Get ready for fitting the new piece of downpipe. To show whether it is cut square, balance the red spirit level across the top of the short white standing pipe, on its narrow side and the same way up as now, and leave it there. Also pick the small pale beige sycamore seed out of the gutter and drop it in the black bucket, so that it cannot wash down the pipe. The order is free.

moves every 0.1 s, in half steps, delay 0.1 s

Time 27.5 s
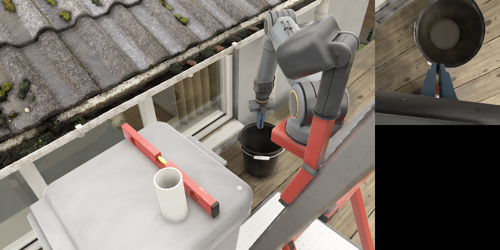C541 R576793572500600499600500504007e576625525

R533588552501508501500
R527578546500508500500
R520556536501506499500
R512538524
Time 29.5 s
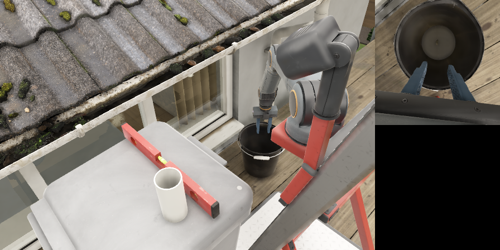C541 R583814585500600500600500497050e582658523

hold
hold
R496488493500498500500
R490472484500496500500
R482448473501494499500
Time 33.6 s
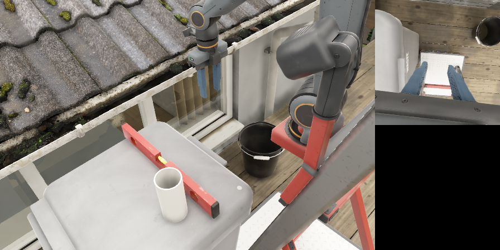C541 R506655471501600501579499561050e579529420

R437454408497494503500
R437464405
R437472402497498500500
R439480398497498500500
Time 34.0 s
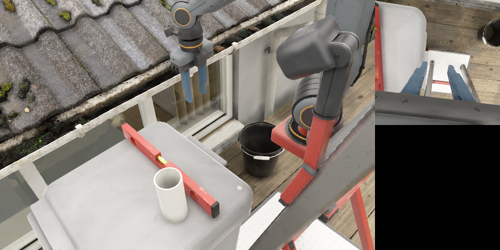C541 R494646452500600501577499564050e583529419

R440486397
R440492397
R442496395
R442498392
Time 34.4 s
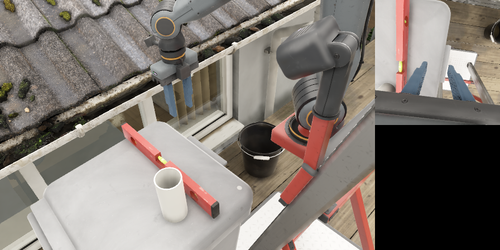C541 R482642431500600501576499565050e578529420

R442502395
R449514408
R459528425
R473536454
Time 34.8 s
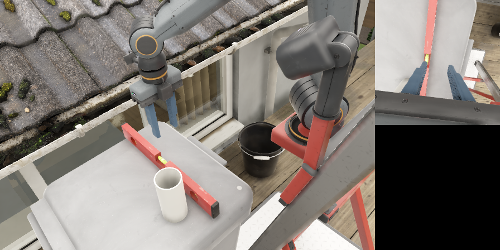C541 R472643410500600501576499565050e567530419

R486534480
R496520496
R499508499
hold
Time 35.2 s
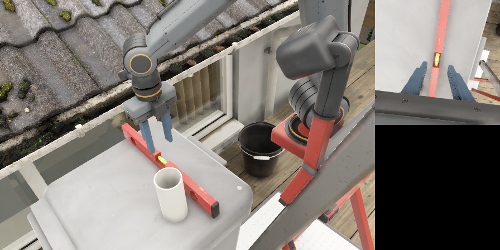C541 R468649404500600500576500565050e561531418

hold
hold
hold
R500502500
R499512501
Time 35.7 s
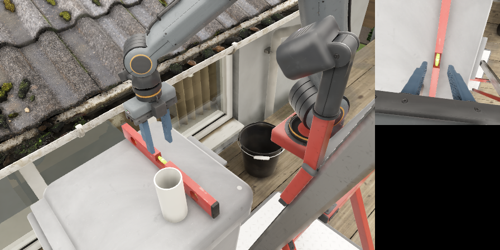C541 R468650404500600500576500565050e561531418

R499528501500500500496
R497554503
R499572501500500500493
R499574501
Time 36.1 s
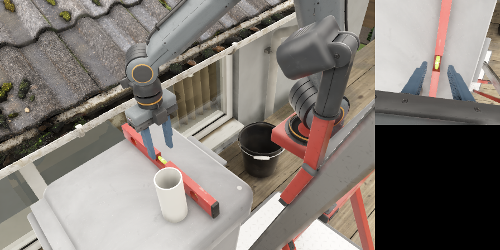C541 R468657405500600500576500565050e558531417

R500566500
R500552500
R500538500
R500520500
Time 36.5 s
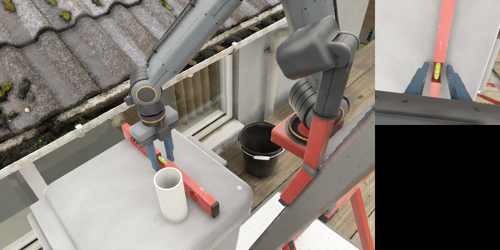C541 R468670405500600500576500565043e549533416

hold
hold
R500500500500500500467
hold
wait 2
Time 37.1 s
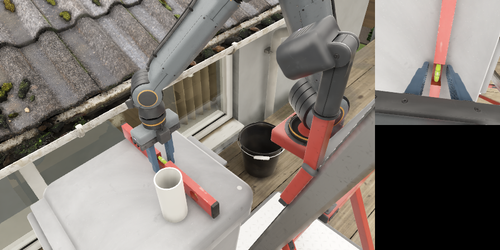C541 R468672405500600500576500565043e548534416

hold
hold
hold
hold
hold
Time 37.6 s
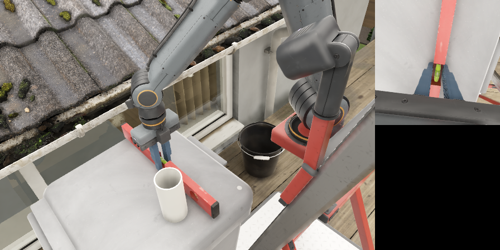C541 R468672405500600500576500565022e548534416

hold
R500496500
R500486500
R500470500
R500446500
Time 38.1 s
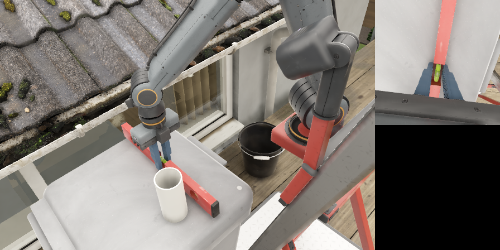C541 R468671405500600500576500565022e548534416

R499422501
R500404500
R500394500
R500390500
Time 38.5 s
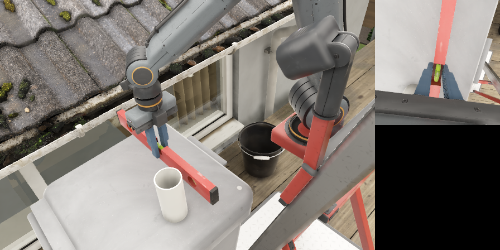C541 R468654405500600500576500565022e557531417

R500390497
R505402476
R511420448
R518452420
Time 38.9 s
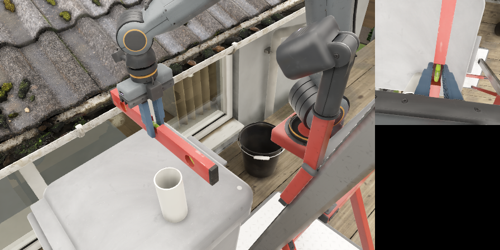C541 R469633401500600500576500565022e566530418

R522480404
R527496395
R527500395
R522506404
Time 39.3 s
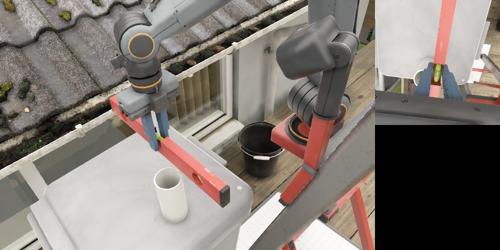C541 R474629382500600501576500564022e569530417

R517514423
R510522452
R505524479
R500516494
